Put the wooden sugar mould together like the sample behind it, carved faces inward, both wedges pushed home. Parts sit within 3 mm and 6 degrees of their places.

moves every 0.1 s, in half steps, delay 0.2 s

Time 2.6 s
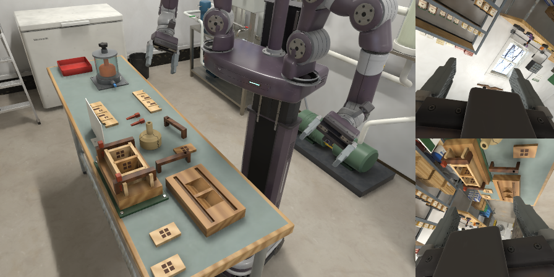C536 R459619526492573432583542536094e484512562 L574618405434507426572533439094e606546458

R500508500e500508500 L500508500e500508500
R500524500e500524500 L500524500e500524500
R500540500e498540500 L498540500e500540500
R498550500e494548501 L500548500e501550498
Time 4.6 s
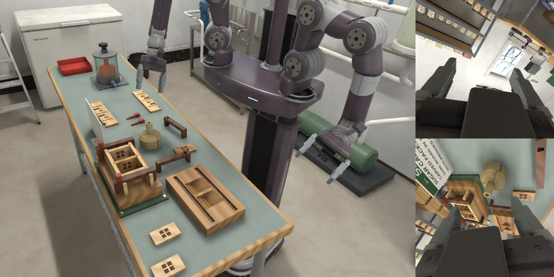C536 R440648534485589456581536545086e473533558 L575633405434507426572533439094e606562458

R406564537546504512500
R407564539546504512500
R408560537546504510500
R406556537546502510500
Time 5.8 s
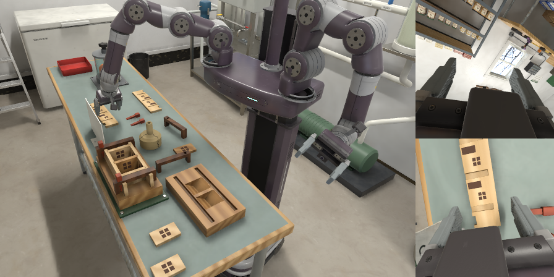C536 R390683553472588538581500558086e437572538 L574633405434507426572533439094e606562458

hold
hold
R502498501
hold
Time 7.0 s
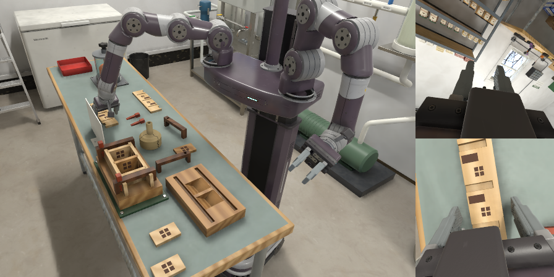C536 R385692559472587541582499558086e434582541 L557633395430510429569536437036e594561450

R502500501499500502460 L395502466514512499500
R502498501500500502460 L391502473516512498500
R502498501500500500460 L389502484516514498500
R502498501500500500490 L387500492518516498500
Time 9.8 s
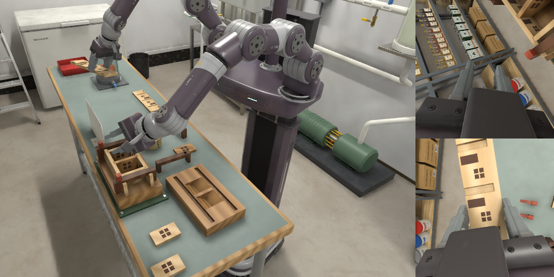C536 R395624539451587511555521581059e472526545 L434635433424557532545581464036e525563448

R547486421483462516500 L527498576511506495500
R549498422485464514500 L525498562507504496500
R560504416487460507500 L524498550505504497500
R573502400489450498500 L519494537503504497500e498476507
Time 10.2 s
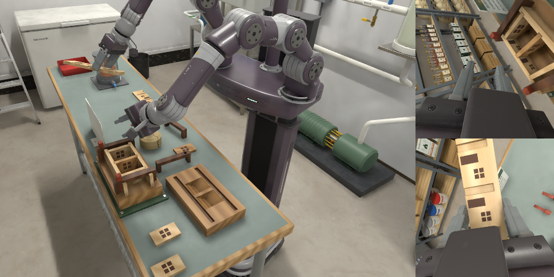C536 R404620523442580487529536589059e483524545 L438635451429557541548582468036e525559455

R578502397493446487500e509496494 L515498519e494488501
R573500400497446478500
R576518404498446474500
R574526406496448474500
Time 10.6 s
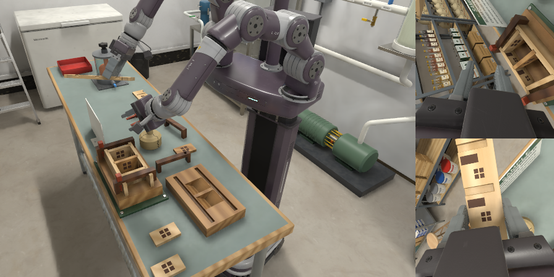C536 R419621502456582464498539592059e487524543 L441635456430557543548582469036e525556457

R571538411492450477500
R569550420491452480500
R560560432490458484500
R550566443491466488500
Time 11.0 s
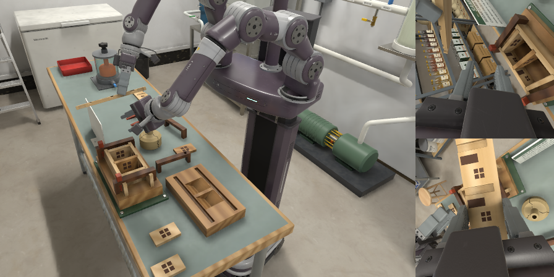C536 R434631482490586450470546584059e480529536 L441635455430557543548582469036e525555457

R533554459492476492500
R523534476495486495500
R512516491
R508504498498498500500
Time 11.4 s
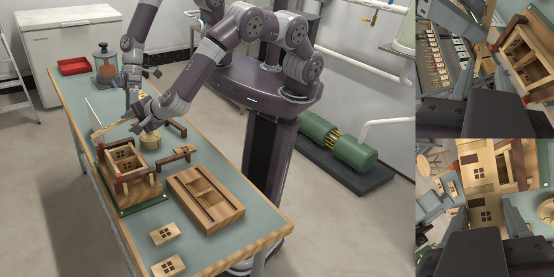C536 R440641474503584445461551577059e473537529 L440635455430557543548582469036e525555457

hold
hold
hold
hold
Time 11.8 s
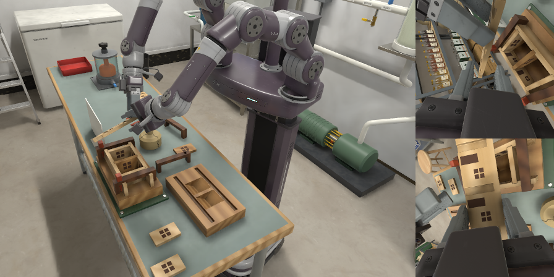C536 R440641474503583445461552576059e473538529 L441635455430557543548582469036e525555457

hold
R504496501 L504496501
hold
hold
hold
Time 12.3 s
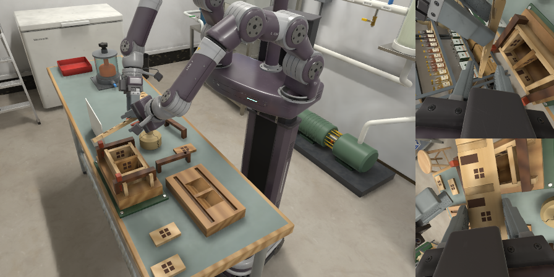C536 R440641474503583445461552576059e473538529 L441635455430557543548582469036e526555457

L493508506
L482516512502500500500
L470526522
L463532525
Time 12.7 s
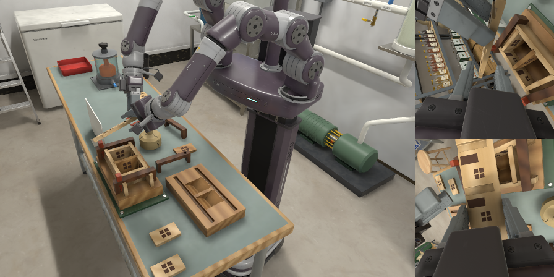C536 R440641474503583445461551576059e473538529 L440636456430557543548582469036e524557457

L466528523
L477520516500500502500
L492508508
hold
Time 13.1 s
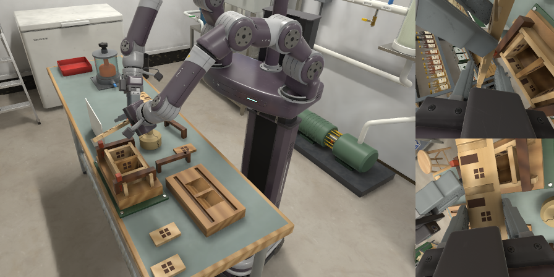C536 R440641474503583445461552576059e473538529 L432642460431557544548582469036e519564459

hold
hold
L502498500500500500464
hold
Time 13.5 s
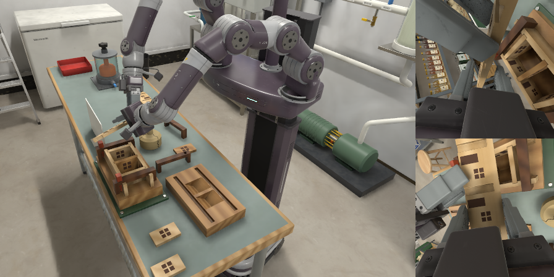C536 R440641474503583445461552576059e473538529 L431643461430557544548582470036e518564459

L502498501
hold
hold
hold
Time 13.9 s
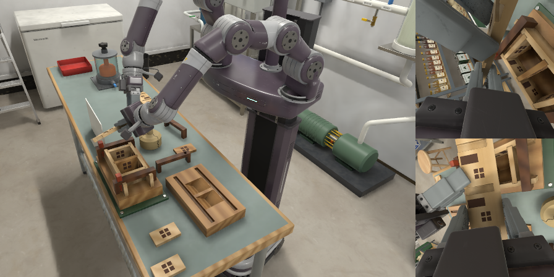C536 R440641474503583445461551576059e473538529 L431643461430557544548582470011e518564459

hold
R504498499500500500513
hold
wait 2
R502496501
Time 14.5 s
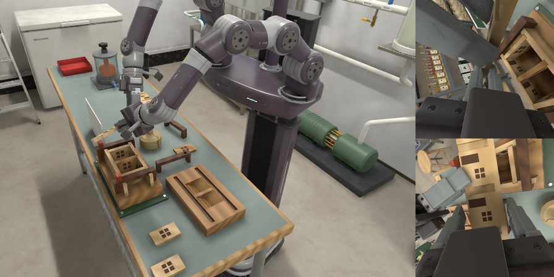C536 R441641474503583445461552576072e473538529 L431643461430557544548582469011e518564459

R502486508
R501476520
R501466545503506497500
R498466570509512496500 L504496501
R497496591519524493500 L514494497499496496500
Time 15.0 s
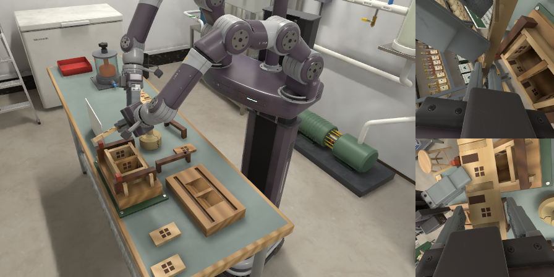C536 R440637479502584445462551577072e475534532 L431643461430557544548582470011e518564459

R496532604524532490514 L529492491498490490500
R495548608529538491500 L551488482498478482500
R496552610529540493500 L572484474496468476500
R498552612528540495500 L590484470495462470500
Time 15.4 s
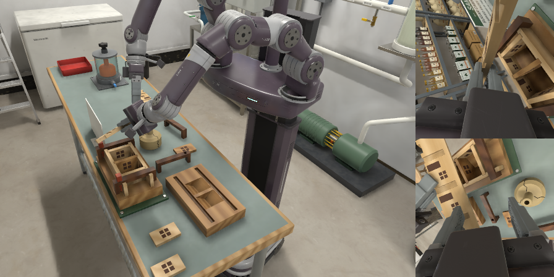C536 R438642502497592461486538591086e475531539 L438641458431564535558577474011e522558460

R500552611528542495500 L602488469492458469500
R498552612526542498500 L605494466492454469500
R496552612527542500500 L605498464491450471500
R498552612527542502500 L605500464490450474500
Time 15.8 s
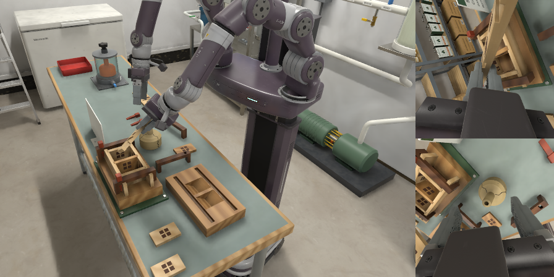C536 R437651522492597477512524596086e470533543 L456639452437577514576564490011e533543465

R498552612526542504500 L607502464490450476500
R498550612524542507500 L607502466488448476500
R499550613525544508500 L611504465486448475500
R499550613525544510500 L611506467487452470500
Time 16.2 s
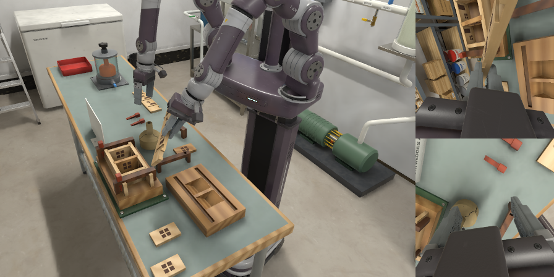C536 R436662545486599497540508591086e463539549 L477640445451586487585550516011e542534471

R498548612524542513500 L609512467486456466500
R498548610522542515500e487556540 L606532468485460464500e488490503
R500546609523542517500e489560542 L602550471486462466500e464522488
R501540598520538516500 L591568476487466470500
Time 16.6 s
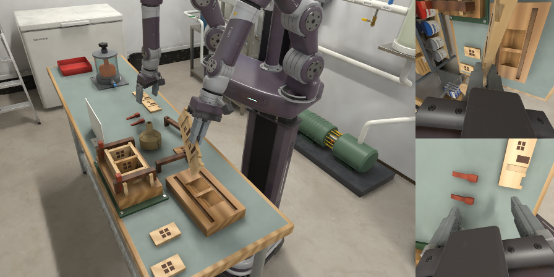C536 R435673568481597517565500576086e458549557 L499643438478592467585534539011e543530472

R500534584518530514500 L577576479488472476500
R499528566513524513500 L556582486489480482500
R500520549511518510500 L535578492493488489500
R503510528508510506500 L520560497497494497500
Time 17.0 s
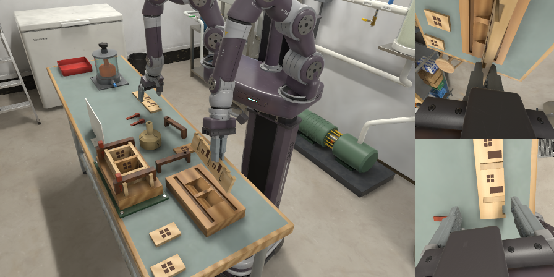C536 R434680586477592533581499559086e455560565 L514658434503590457581523554011e532540468

L510538500
L504516501
L504504501500500500500
hold
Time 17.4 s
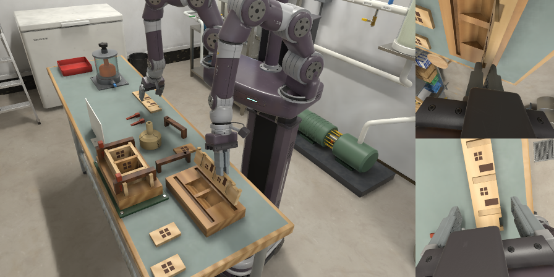C536 R434682589476590537584500555086e455562566 L516668433505590456580522556011e528549466

hold
hold
L502504501
L502508501
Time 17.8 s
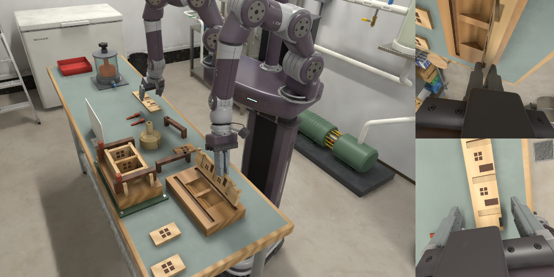C536 R434682589476590537584500555086e455562566 L516668433506590456580522556011e528549466

L503510503
L503508503499500502500
L503508503
L503508503500498502500
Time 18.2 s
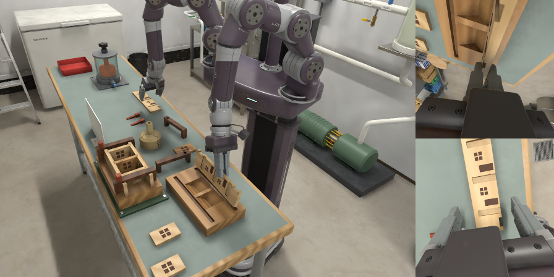C536 R434682589476590537583500555086e455562566 L516670434505590456580523556011e527551466

L503510503
L503510503
L503510503
L504510501
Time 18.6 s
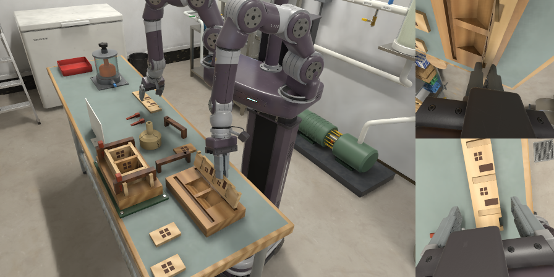C536 R434682589476590537583500555086e455562566 L516672434505590456579523557011e526553466

L506506501
L509502502501500498500
L506500501506500492500
L501502496507500488500
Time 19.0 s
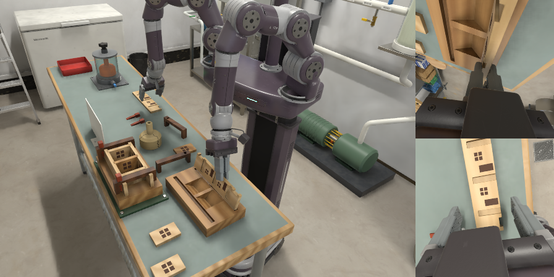C536 R434682589476590537584500555086e455562566 L517674435506590457580522557011e525554466

L499502494509500487500
L499502494509500487500
L499502494509502487500
L497502495507502488500
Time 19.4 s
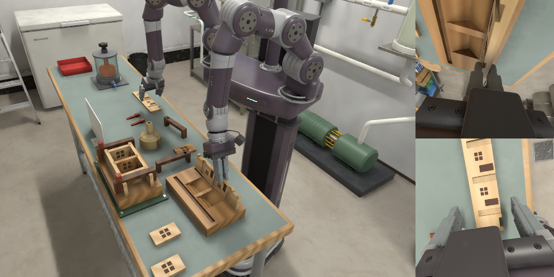C536 R434682589476590537583500555086e455562566 L516674434514591462581511558011e522554463

L497502495507502488500
L497504497504500491500
L498506499499500494500
L499508502495500497500
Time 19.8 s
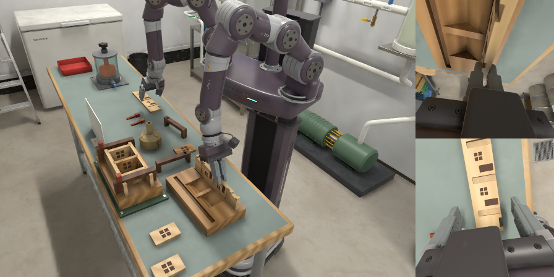C536 R434682589476590537583500555086e455562566 L515675433522592467582501557011e520556461

L499508502493500498500
L500506502
hold
hold
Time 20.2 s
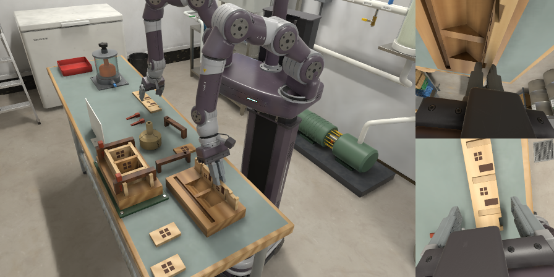C536 R434682589476590537583500555086e455562566 L515677433524590464582501557011e518558462

L502498500
hold
hold
hold
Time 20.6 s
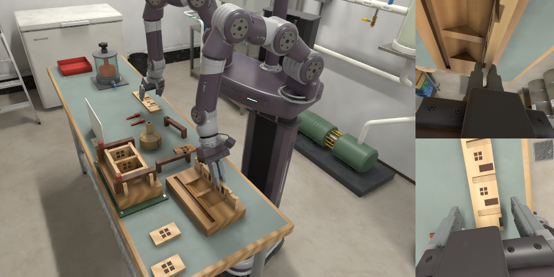C536 R434682589476590537583500555086e455562566 L515677433525590464582501557011e518558462

R499508506500502500500 L502500500500500500515
R495522512
R492540516
R491548521498502500500 L502496501
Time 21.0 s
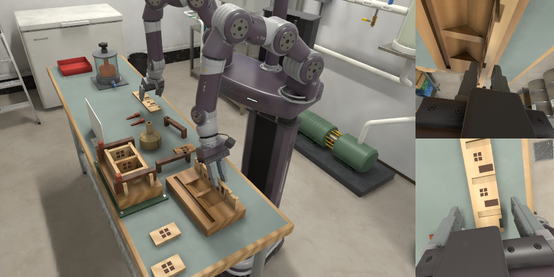C536 R433684591477590537584499554086e453564567 L515677433525590464582501558026e518558462

R493542520 L503486503
R495528514 L499474506500500502500
R499514506 L490456517503494514500
R502502501500500502460 L479444532508486525500
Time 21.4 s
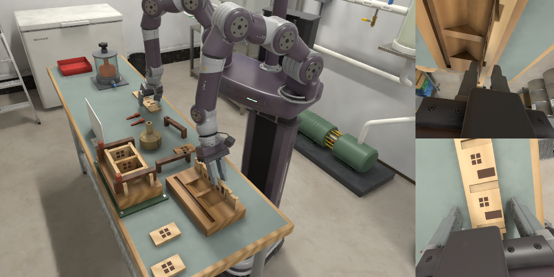C536 R431693594477590537585500553086e451573571 L514674434524590464582501557026e519556463

R502498500500500502460 L469450542515478536500
R502498500500500500460 L468468545518474541500
R502498500500500500460 L480484529513482528500
R502498500500500500490 L492494510507492511500
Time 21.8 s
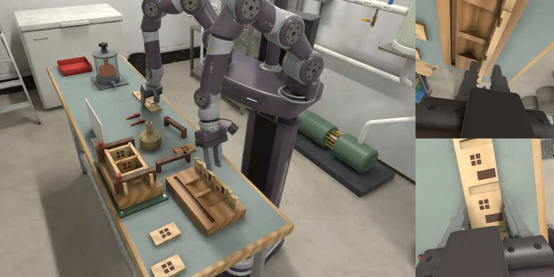C536 R431694595477590537585500553059e451574571 L508665442507596474571514569026e526544467

R502498500500500500490 L500500502
R502498500500500500490
hold
hold
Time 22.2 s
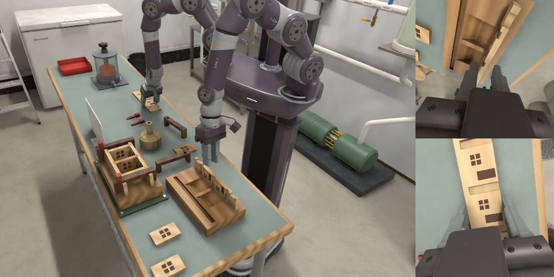C536 R430694595477590537585500553059e451574571 L507664443503597477568515571026e527543467

hold
L493494512507494511510
L477486534517482527500
L471482542522476532500
L478486536523478525500
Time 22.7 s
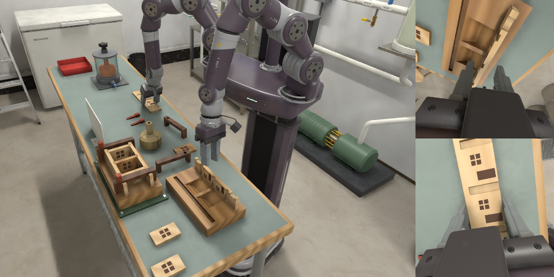C536 R430694595477590537585500553059e451574571 L505663446496598482563517576036e529541467

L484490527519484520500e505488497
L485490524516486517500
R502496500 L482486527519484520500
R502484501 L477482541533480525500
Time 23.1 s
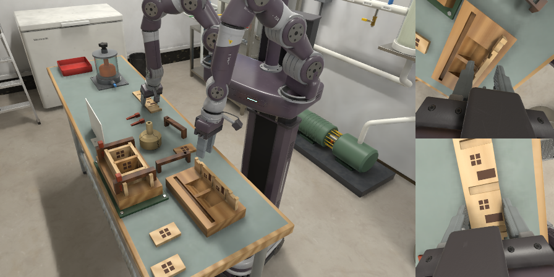C536 R430694595477590537585500553059e451574571 L500660452483598492550516585036e531538467

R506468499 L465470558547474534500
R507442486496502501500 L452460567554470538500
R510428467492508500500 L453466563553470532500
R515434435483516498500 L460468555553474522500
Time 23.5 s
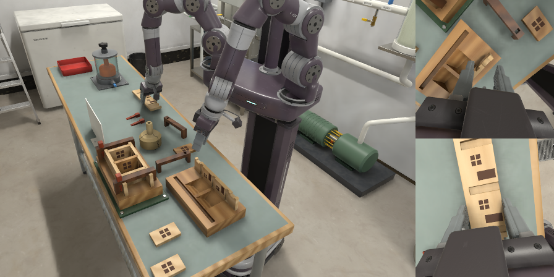C536 R432686593477591535585502553060e453568570 L493655463463592515530496595036e544542471

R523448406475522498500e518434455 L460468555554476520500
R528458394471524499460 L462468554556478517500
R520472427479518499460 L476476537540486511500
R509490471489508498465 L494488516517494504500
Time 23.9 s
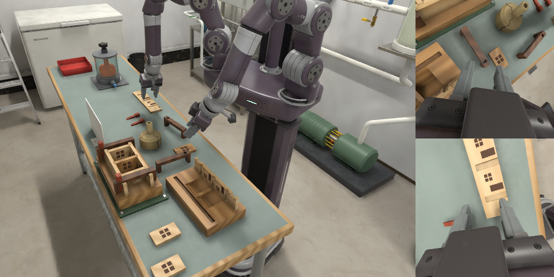C536 R435676576481595525591508540034e458553561 L485650473449578536518468593036e545545469

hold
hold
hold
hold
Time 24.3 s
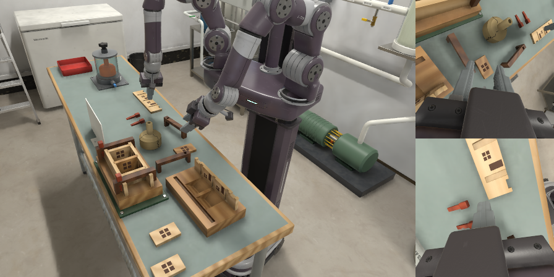C536 R436675573483596521593509537000e459552559 L484649476446574541516461591036e544546469

R502502508502498501540 L496494491494504501500
R500506518506494501540 L487488480486508503500
R498514535513488501540 L473480465472518505500
R497520548519484502540 L460472452462526505500
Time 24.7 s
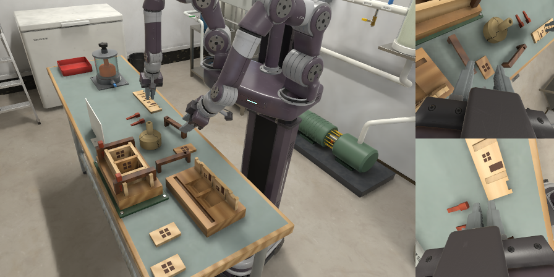C536 R436676575482596522592508539040e458553560 L482648473447575539519466592036e544546469

R497524556521482501534 L454468445458530504500
R497524554521482501500 L454468445457528502500
R498518542517486502500 L467476457467522502500
R500508527513492501500 L481484472480514501500
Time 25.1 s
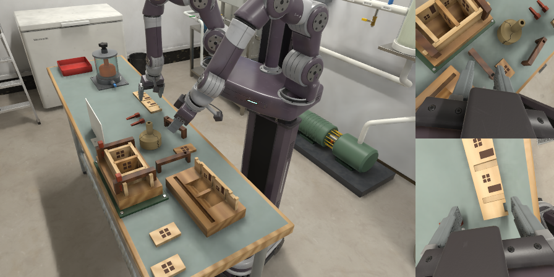C536 R435681585478592533586503550086e456560565 L473642463452583526538493592036e542542469

R503502514 L492490485490506500500
L501496496496502501500
hold
hold
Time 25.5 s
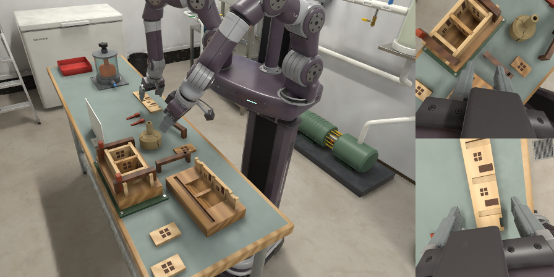C536 R434682589477590537585500553086e455562566 L470640459453586521544502590036e541542469

R502498500
hold
hold
L504498501
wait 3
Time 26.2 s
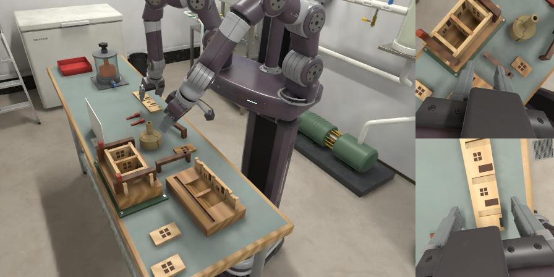C536 R434682589477590537585500553086e455562566 L470640459453586521544502590036e541541469

R499508504 Le491492498
R497522511
R492538516500498500500 L502500501
R490546519
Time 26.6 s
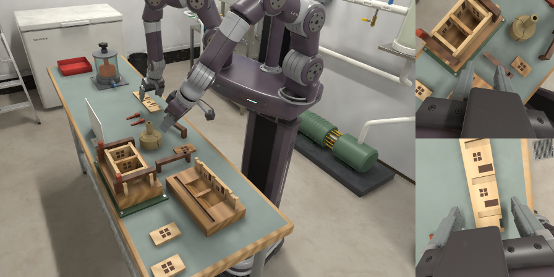C536 R434684590477590537585500553086e453564567 L470640459453586521544502590036e540540469

R492538518
R495528514500500502500
R499514506
hold
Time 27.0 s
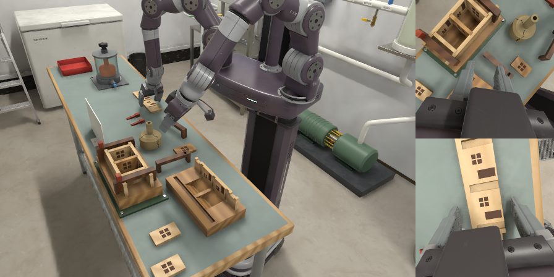C536 R431693594477590537584500554086e450573571 L470640459453586521544502590036e540541469

hold
hold
R500498500500500500460
R500498500500500500460
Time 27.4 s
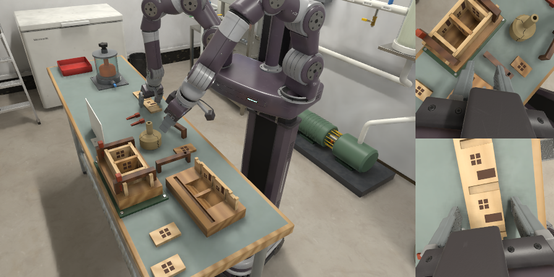C536 R431694594476590537584500554086e450574571 L470640459453586521544502590036e540541469

R502498500500500500460
R504498499500500500490
R504498499500500500490
R504498501500500500490
R502498501
hold
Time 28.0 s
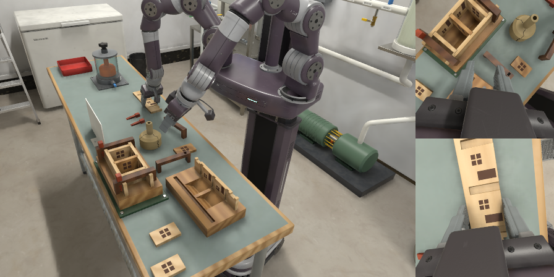C536 R431694594476590537584500554059e450574571 L470640459453586521544502590036e540541469

hold
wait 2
R502484500
R502466500
R499440494500496500500
